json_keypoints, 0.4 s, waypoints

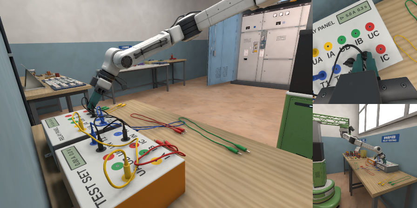R 865 -470 130, 56 -9 -82, -16 -99 0, 11. Base. Camera 999 238 335, -52 -80 -31, -83 56 -6
{"arm": {"points": [796.9, -459.0, 228.2, 867.0, -455.0, 129.7, 862.1, -485.6, 129.8]}, "base": [0.0, 0.0, 0.000]}

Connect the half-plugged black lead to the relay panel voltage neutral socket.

{"arm": {"points": [796.4, -459.2, 211.0, 865.2, -460.3, 112.2, 862.0, -480.1, 112.2]}, "base": [-0.1, 0.0, 0.000]}
